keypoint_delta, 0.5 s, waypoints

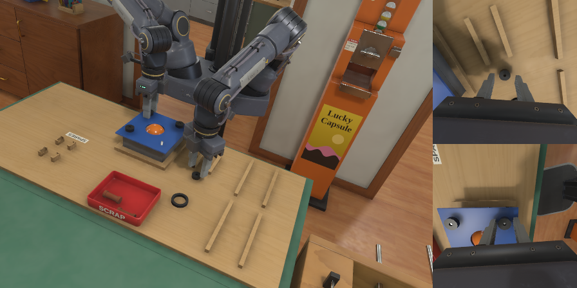R -105 543 856, 0 100 0, 31 0 95, 33. L 58 581 671, 0 100 0, 68 0 -74, 40. Base. Camera 634, 11 59 80, 98 -18 0

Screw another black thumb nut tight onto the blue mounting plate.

R500501500556499515443499484 L500500500 B500500500
